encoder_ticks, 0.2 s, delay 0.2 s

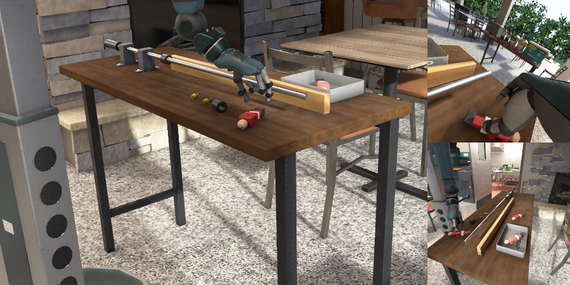R joints 67 74 104 -44 24, 292 -479 62, 29 -7 -95, 7 -99 9, 29, tips 15 16 124, 15 77 125, 6 43 74. Torso joints 900. Base. Camera -785 -1286 442, 70 62 -34, 65 -76 -6
2811,2895,3232,1553,2318,29,15,16,124,15,77,125,6,43,74,900,0,0,2048

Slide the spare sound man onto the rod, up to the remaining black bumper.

2818,2873,3242,1626,2311,29,15,15,124,16,77,125,6,43,74,900,0,0,2048
